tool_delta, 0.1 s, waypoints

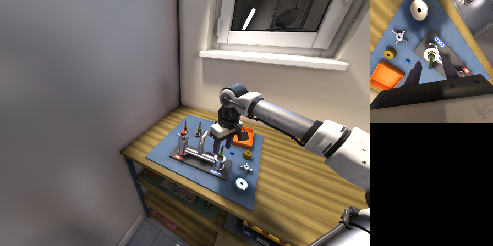R 148 400 392, 0 100 0, -87 0 -50, 50. Base. Camera 527, 0 58 82, 100 0 0

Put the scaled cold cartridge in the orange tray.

R500500506500500500460 B500500500
